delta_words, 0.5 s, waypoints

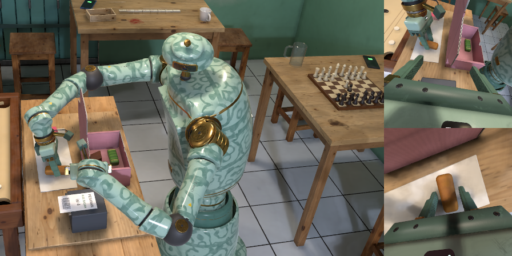R -336 1209 1424, 28 96 -2, 16 -6 -99, 49. L -209 1079 1285, -19 58 80, 97 -1 24, 110. Base. Camera 1248, 7 57 82, 99 -12 0

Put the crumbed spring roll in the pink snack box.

R right 1 down 3 tipaway 0 L right 0 tipaway 0 B500500500
